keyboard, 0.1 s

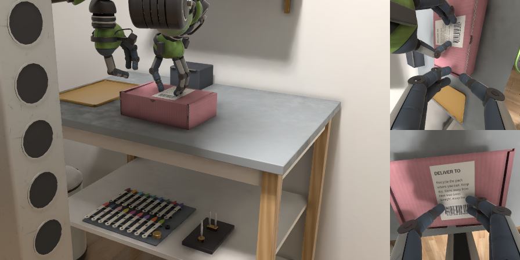R -66 321 1247, 2 100 2, 86 0 -52, 40, tips 0 -28 146, 12 28 148, -12 30 148. L -178 265 1224, 33 79 52, -42 61 -67, 14, tips 0 16 145, 12 -15 147, -12 -15 147. Base. Camera 1170, 1 34 94, 100 -2 0

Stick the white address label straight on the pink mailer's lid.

R> a1 f2 s1 x4 L> a18 r5 w8 i2 l1
